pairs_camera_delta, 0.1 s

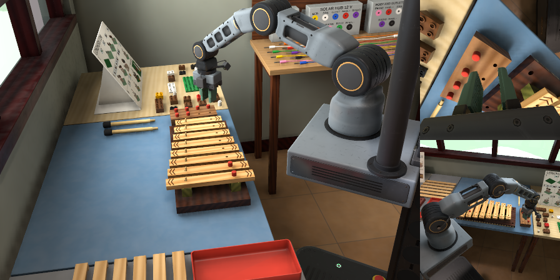R -5 -162 1644, 6 85 52, 81 26 -52, 26. Base. Camera 805, -5 -86 -52

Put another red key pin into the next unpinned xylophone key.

position x=-4 y=+0 z=+29 rotation rx=+0.1 ry=+0.3 rz=+0.3 | base forward=+0 left=+0 turn_left=+0.0
